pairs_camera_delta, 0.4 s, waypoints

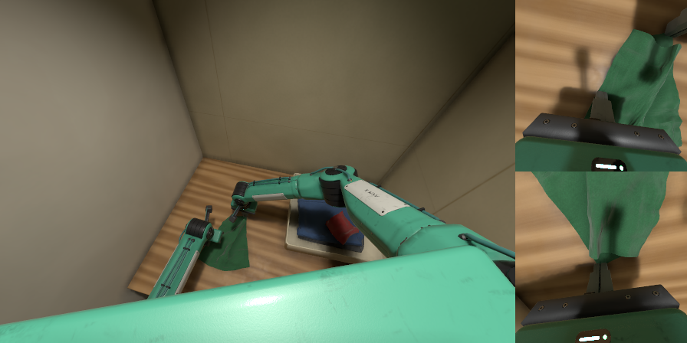R -58 208 938, 1 59 81, -96 -21 17, 1. L -194 292 870, 6 41 91, 96 21 -16, 0. Base. Head -9 52. Camera 880, 0 -62 -79

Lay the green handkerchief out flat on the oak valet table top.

R: position x=+24 y=+6 z=-3 rotation rx=+0.0 ry=+0.2 rz=-0.1 grip=+4 | L: position x=-6 y=+1 z=+2 rotation rx=-0.1 ry=-0.1 rz=+0.0 | base forward=+0 left=+0 turn_left=+0.0 | head pan=+0.1 tilt=+0.2
